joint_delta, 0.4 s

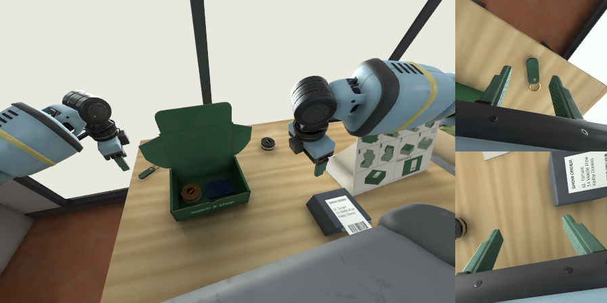R joints 136 57 -108 126 90 -103 -24, 405 -325 193, 1 -37 -93, -100 0 -1, 86. L joints 106 32 -77 75 75 -96 -33, 613 235 127, 5 7 -100, 96 27 7, 55. Torso joints 419. Base. Head -15 46. Camera 185 -21 528, 67 -19 -72, -27 -96 0

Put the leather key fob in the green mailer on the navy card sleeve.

R501500500500500500500500 L476427498363508544599500 B500500500
